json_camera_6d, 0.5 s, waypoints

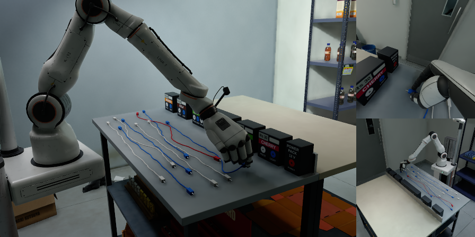R 224 146 1077, 36 81 45, 46 27 -85, 0, tips 19 53 176, 24 81 178, 9 64 89, -15 61 79, -32 59 72. Base. Camera 492, -4 -96 -28
{"arm": {"position": [0.224, 0.146, 1.077], "rotation": [0.812, -0.516, 0.272, 0.456, 0.270, -0.848], "gripper": 0.000, "thumb": [0.019, 0.053, 0.176], "index": [0.024, 0.081, 0.178], "middle": [0.009, 0.064, 0.089], "ring": [-0.015, 0.061, 0.079], "little": [-0.032, 0.059, 0.072]}, "base": [0.000, 0.000, 0.000]}

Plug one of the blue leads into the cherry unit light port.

{"arm": {"position": [0.221, 0.162, 1.080], "rotation": [0.819, -0.509, 0.266, 0.449, 0.278, -0.849], "gripper": 0.000, "thumb": [0.020, 0.061, 0.174], "index": [0.024, 0.072, 0.176], "middle": [0.009, 0.065, 0.088], "ring": [-0.014, 0.061, 0.080], "little": [-0.031, 0.059, 0.073]}, "base": [0.000, 0.000, 0.001]}
